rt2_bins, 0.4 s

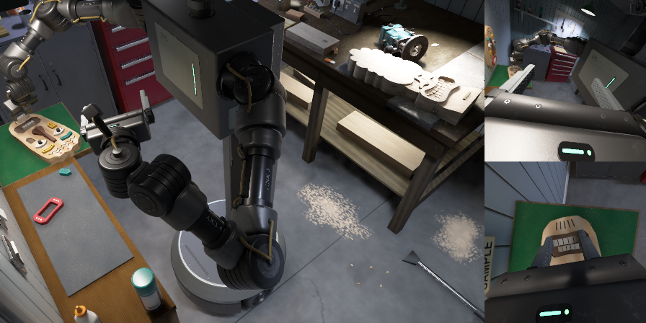R 521 -646 85, 18 -51 -84, -94 -34 0, 48. L 359 130 549, -35 -94 -7, -93 34 12, 110. Base. Camera 534 790 1056, -42 -53 -74, -79 61 0

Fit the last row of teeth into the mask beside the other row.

0 128 127 122 128 129 127 167 128 128 128 128 128 128 0 128 128 128
